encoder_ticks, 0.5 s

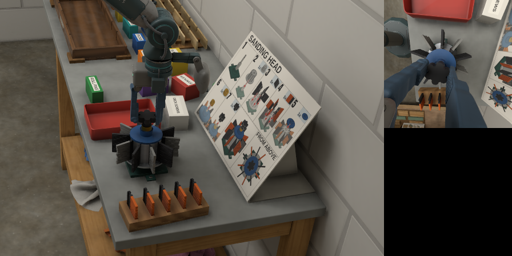R joints 4 48 82 0 50 98, 672 -49 147, 0 0 -100, 98 -22 0, 42. Torso joints 281. Camera 291 -1296 993, 30 78 -55, 95 -31 8
2097,2594,2984,2044,2613,3168,42,281

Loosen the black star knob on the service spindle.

2075,2581,3011,2043,2597,2432,32,281
